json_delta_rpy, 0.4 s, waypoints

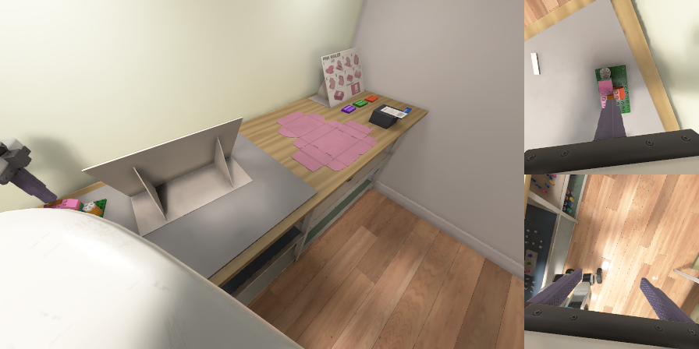R 330 -362 306, 0 0 -100, -16 -99 0, 128. L 112 749 128, 0 0 -100, 61 79 0, 0. Base. Head 30 46. Camera 140 40 566, 60 35 -72, 50 -87 0

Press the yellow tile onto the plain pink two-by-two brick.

{"right": {"position": {"x": -0.1, "y": 0.2, "z": -0.1}}, "left": {"position": {"x": 0.1, "y": -0.1, "z": -8.3}}, "head": {"pan": -0.1, "tilt": 0.0}}
